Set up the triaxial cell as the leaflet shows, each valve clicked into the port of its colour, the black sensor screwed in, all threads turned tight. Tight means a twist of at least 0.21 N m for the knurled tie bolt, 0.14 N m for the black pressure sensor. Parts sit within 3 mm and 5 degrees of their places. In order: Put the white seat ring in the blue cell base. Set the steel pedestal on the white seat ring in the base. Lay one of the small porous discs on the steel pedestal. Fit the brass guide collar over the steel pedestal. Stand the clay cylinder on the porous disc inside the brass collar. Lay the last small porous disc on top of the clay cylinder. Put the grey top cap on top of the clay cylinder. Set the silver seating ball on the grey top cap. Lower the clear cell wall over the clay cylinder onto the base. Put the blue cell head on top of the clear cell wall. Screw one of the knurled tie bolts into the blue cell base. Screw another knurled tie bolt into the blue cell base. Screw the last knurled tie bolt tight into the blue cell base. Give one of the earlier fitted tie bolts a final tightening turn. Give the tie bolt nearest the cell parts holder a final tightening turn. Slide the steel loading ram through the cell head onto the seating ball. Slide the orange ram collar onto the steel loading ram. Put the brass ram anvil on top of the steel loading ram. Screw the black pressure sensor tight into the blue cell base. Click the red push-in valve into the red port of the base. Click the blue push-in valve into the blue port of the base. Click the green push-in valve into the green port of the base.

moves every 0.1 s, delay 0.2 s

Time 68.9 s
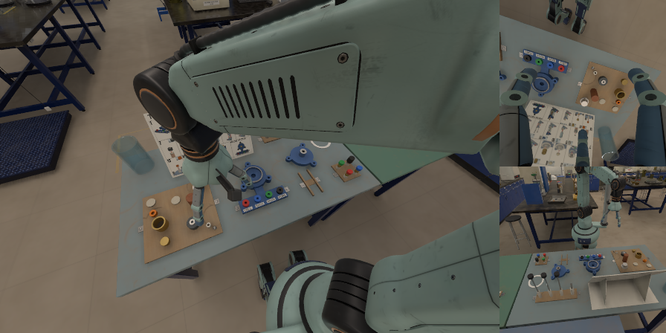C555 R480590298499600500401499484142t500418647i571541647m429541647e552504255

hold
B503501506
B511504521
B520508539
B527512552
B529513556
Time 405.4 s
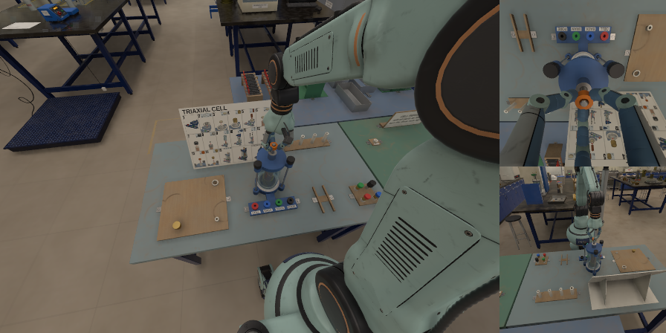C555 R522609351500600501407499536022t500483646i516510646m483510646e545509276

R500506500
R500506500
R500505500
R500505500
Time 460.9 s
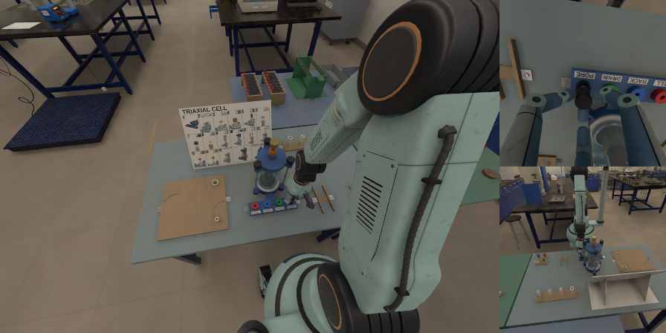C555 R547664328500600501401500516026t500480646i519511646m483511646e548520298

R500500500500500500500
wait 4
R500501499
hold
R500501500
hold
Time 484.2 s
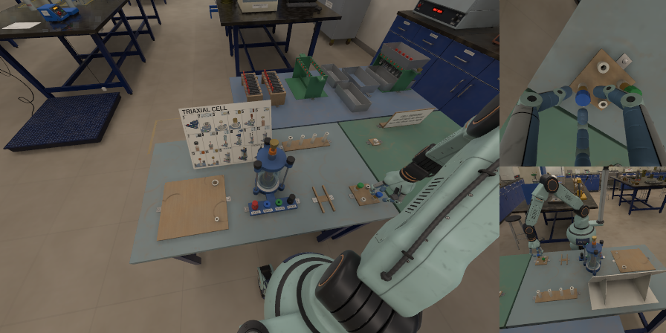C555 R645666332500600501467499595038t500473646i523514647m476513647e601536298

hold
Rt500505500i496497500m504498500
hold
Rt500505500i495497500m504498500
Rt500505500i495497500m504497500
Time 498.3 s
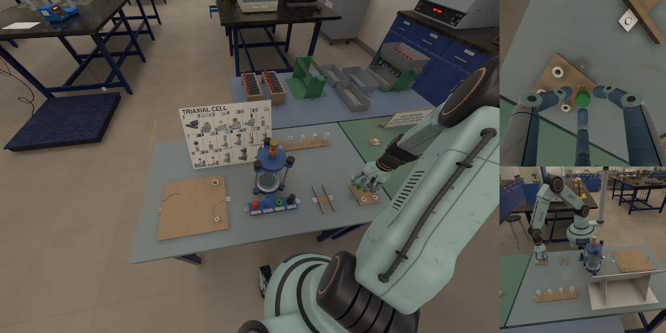C555 R628666344500600501467499594038t500473646i523513646m477513646e592535304

hold
Rt500504500i496498500m504498500
hold
Rt500504500m504498500
Rt500504500i496498500m504498500
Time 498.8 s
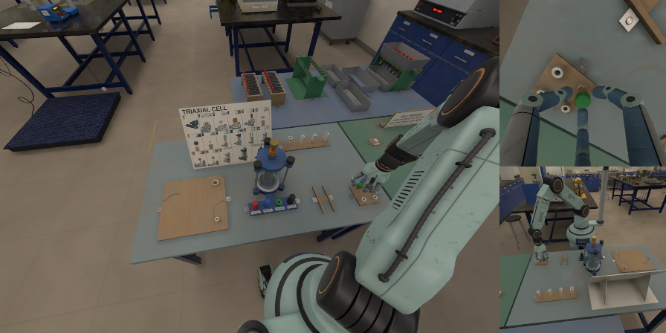C555 R628666344500600501467499595032t500476646i521512646m479512646e592535304

Rt500504500i496498500m504498500
Rt500504500i496498500m504498500
Rt500504500i496498500m504498500
Rt500504500i496498500m499500500
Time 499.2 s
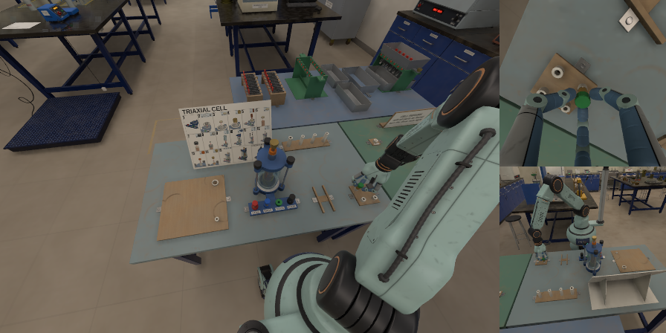C555 R628666344500600501467499595023t500481646i517510646m483510646e592535304

Rt500502499i497498498m503498498
Rt500505497i492495495m509495495
Rt500506497i491494495m511494495
Ri492495496
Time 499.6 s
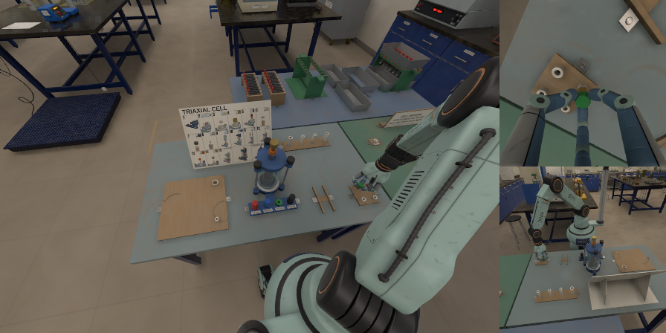C555 R628666344500600501467499595020t500482646i515509646m484509646e592535304

Rt500506497m509495496
hold
hold
R500491500
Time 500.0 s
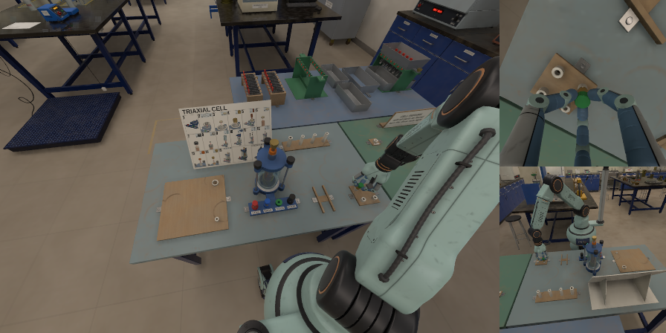C555 R628667344500600501467499595019t500482646i515509646m484509646e592535304

R500481500
R496469498t500507497i491495496m510495496
R491462494
R479464488499501500500t500508497i489495495m511494495
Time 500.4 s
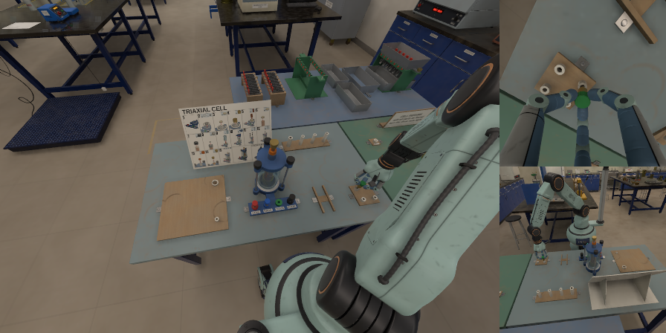C555 R628659343500600501467499595019t500482646i515508646m484509646e589530300

R467471481t500509496i488494494m512493494
R461483477500501501500i487494493m513493493
R457491474500501501500
R456497474499501501500t500509496
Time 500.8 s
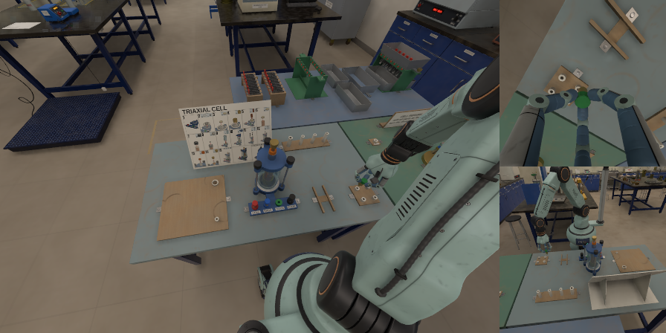C555 R615646336500600501469499595019t500483646i515509646m485509646e578519291

R454499475499501500500
R454500479499502500500
R452499482
R451500486500501501500
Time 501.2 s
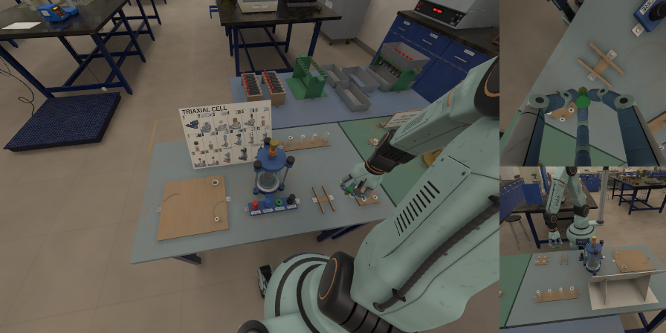C555 R595646325501600501471500596019t500483646i515509646m485509646e567512283

R450500490500501501500
R450500495
R449500499500501501500
R449500503500502501500
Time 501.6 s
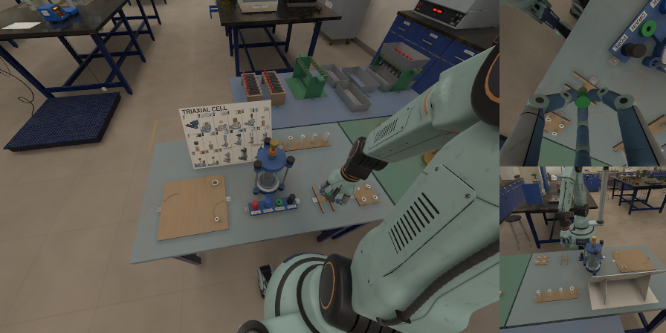C555 R573646321501600501472499596019t500483646i515509646m485509646e557509277

R450500506
R450502508499501501500
R450505509499501501500
R453512509500501501500
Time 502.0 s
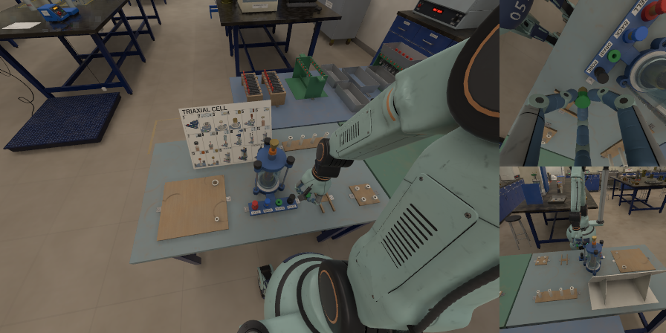C555 R551646322500600500474500597019t500483646i515509646m485509646e551509277

R460519508500501502500
R474523505
R488522503
R497516501
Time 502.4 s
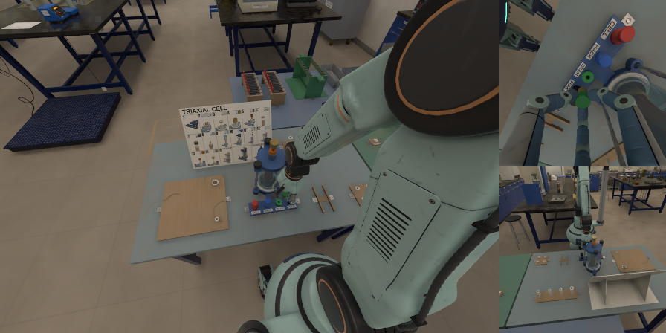C555 R534653325499600500475500597019t500483646i515509646m485509646e544513286

R500509501
R500504500
hold
hold
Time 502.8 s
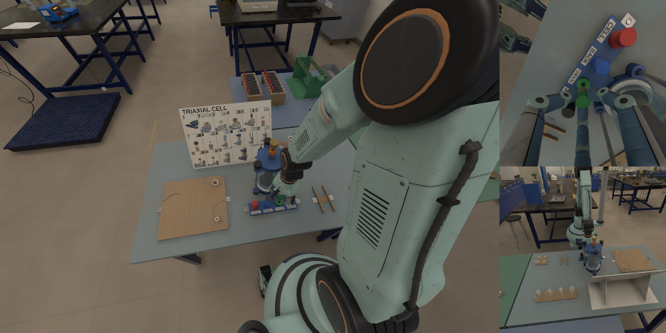C555 R533658325499600500475500597019t500483646i515509646m485509646e543516291

hold
R500500501
R500502501
R499503500
R499503500
R500504500
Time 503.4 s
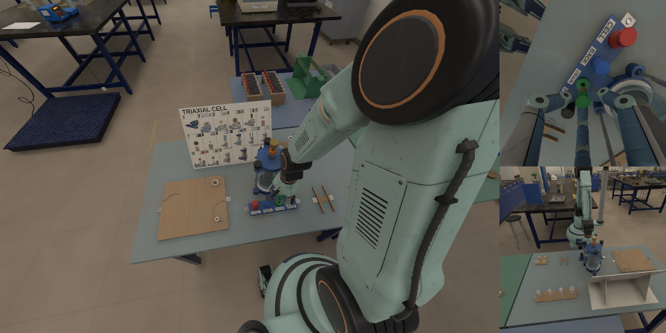C555 R533659325499600500475500597019t500483646i515509646m485509646e542516292

R500505501
R500505501
R500505500i488494494
R500505499
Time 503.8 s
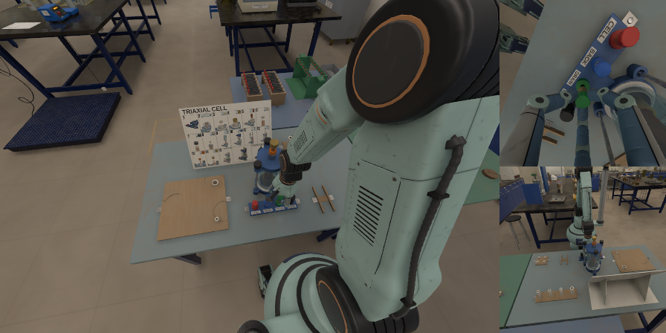C555 R533661326499600500475500597019t500483646i515509646m485509646e542517294

R500505499
R500504500
hold
hold
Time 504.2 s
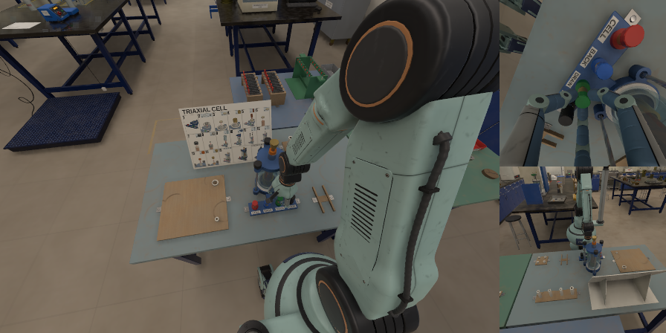C555 R533663325499600500475500597019t500483646i515509646m485509646e541519296

Rt500513494i484492492m517491491
R500501500t500523487i473485481m528484480
R500503500t500530480i464480469m537479468
R500505500t500530480i464479468m537479467
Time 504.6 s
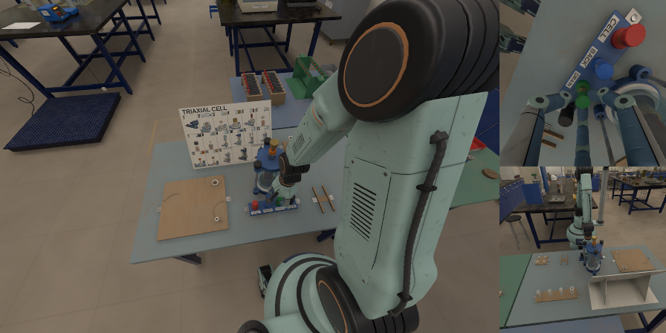C555 R533663325499600500475500597018t500483646i515509646m485509646e541519296

R500506500
R499507500
R499507500
R500508500
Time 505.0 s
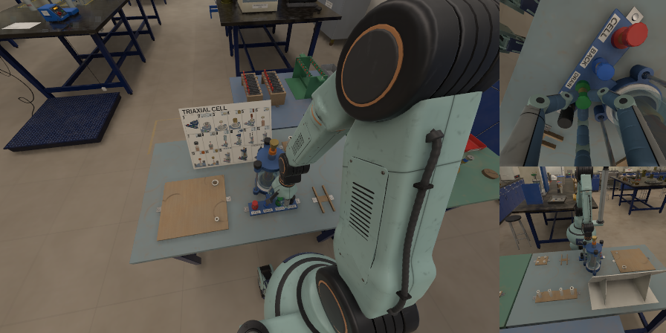C555 R533664326499600500475500597017t500485645i514509645m486509645e541520298

R500510500
R500511500
R500511500
R499510500
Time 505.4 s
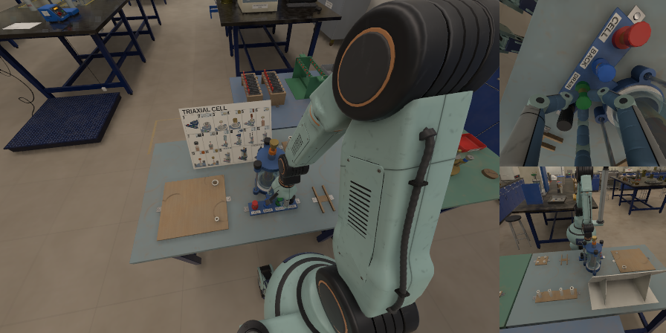C555 R533666326499600500475500597017t500485645i514508645m486509645e541521299

R499511500
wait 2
R499507500
R499503500
R499500500
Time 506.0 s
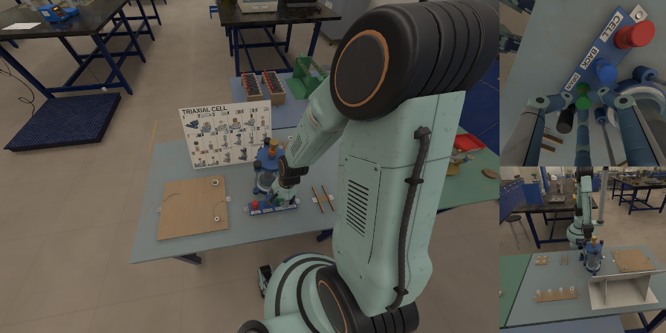C555 R533666326499600500475499597016t500485645i514508645m486509645e541521299

R499497500
hold
hold
R500500500
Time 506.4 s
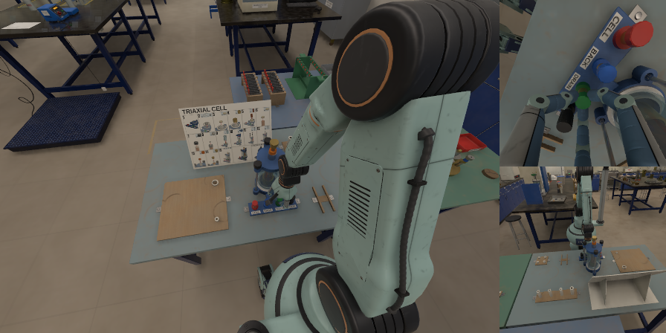C555 R533665325499600500475500597017t500485645i514508645m486509645e541520298

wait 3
Rt500525484i468481474m532481474
R500499500t500511495i485491492m515491492
R499498500t500499500i500500501m500500501
R499498500t500498500i502501500m498501500
Rt500496499i504502499m497502499
